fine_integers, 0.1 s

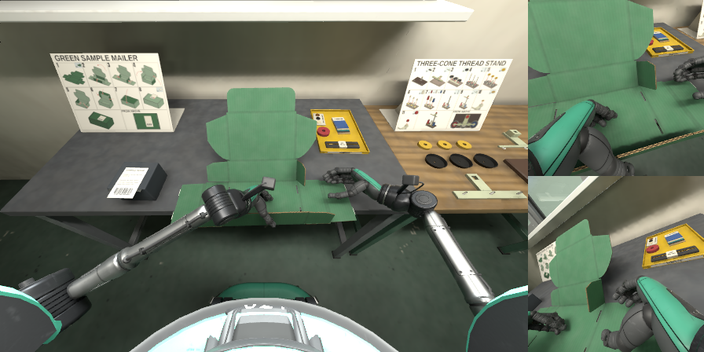R 435 -208 842, 1 90 -44, 100 -1 0, 54, tips 15 12 124, 21 81 125, 4 81 125, -13 82 122, -27 84 110. L 363 -19 815, -14 -53 -83, -97 -10 23, 85, tips 15 1 124, 21 -96 127, 4 -101 125, -10 -90 120, -28 -97 106. Base. Head 0 47. Camera 123 0 1305, 60 0 -80, 0 -100 0
43476,-20833,84183,-15479,-15308,-9645,5399,1507,1216,12388,2108,8114,12535,414,8118,12512,-1250,8184,12185,-2726,8365,10964,36299,-1897,81485,19775,-16801,3345,8496,1489,145,12420,2083,-9645,12694,423,-10058,12501,-956,-9039,12040,-2798,-9671,10629,0,0,0,0,8188

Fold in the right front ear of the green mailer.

38029,-22762,83705,-15403,-15772,-9227,5423,1495,1244,12386,2105,8130,12536,417,8122,12508,-1248,8201,12186,-2728,8360,10966,36078,-2039,80571,19632,-16598,3068,8473,1485,50,12436,2101,-10003,12535,418,-10068,12502,-1262,-9592,12152,-2789,-9580,10623,6,11,4,-4,8176
